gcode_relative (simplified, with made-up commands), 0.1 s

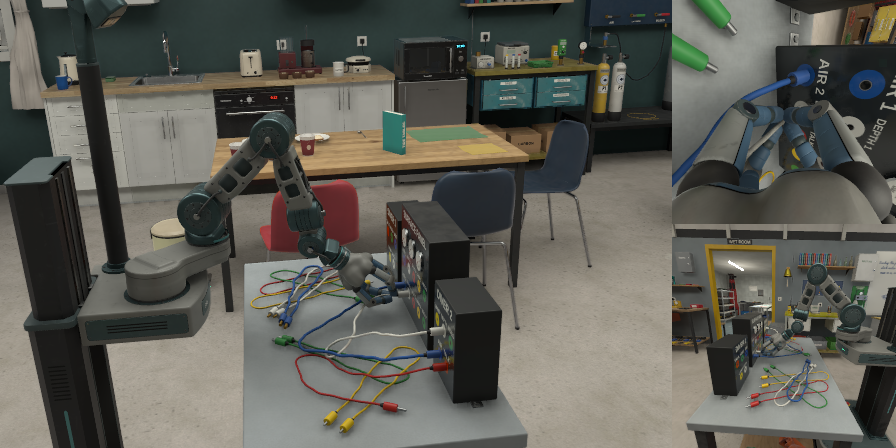R 646 68 63, 76 1 -64, 46 -70 54, 6, tips 0 -13 156, 11 0 156, 0 12 154, -16 0 153. Base. Camera 349 -1524 862, 9 93 -35, 99 -11 -3

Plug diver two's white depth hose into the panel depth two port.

G91 G1 X-4.3 Y-0.6 Z3.6 A0.0 B0.0 C0.0 S43.7
M100 (thumb) 0.0 -2.9 -0.8
M100 (middle) 0.0 3.1 -0.1
M100 (ring) -2.7 0.0 0.8
M100 (base) 0.1 0.0 0.0
